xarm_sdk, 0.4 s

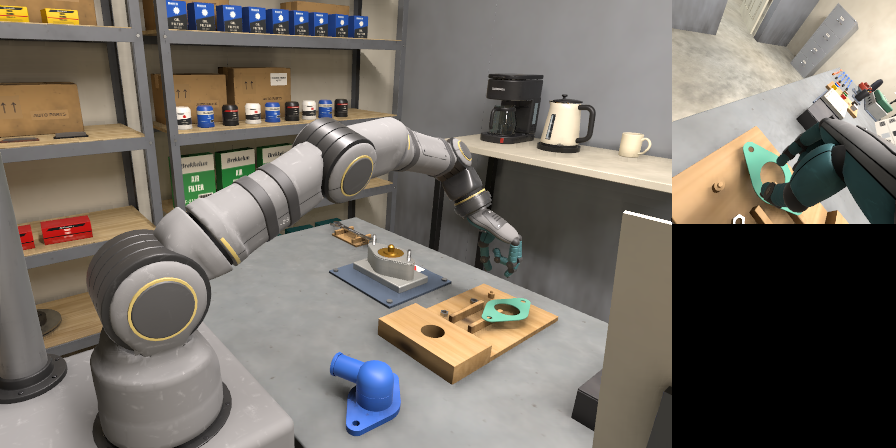R 651 -34 908, 8 2 -100, 18 -98 0, 13, tips 13 21 104, 13 58 105, 5 36 62. Base. Camera -52 -458 1266, 58 74 -34, 79 -61 2
arm.set_servo_cartesian([651.3, -34.3, 908.4, -179.7, -4.9, 10.5])
arm.set_gripper_position(138)
arm.move_thumb(12.9, 21.3, 104.1)
arm.move_index(13.0, 57.6, 105.0)
arm.move_middle(5.4, 36.2, 62.4)
base.move(0.0, 0.0, 0.0)

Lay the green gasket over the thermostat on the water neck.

arm.set_servo_cartesian([643.5, -101.8, 889.9, -179.1, 1.7, 11.5])
arm.set_gripper_position(140)
arm.move_thumb(13.0, 21.1, 104.1)
arm.move_middle(5.4, 36.3, 62.9)
